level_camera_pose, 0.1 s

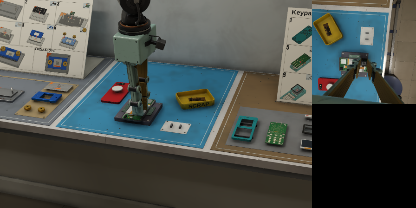R -76 738 1368, 1 100 2, -39 2 -92, 24. Camera 796, -2 47 88, 100 4 0
R481684592501600502461502408024

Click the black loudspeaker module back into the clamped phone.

R480686590500600500468500405000
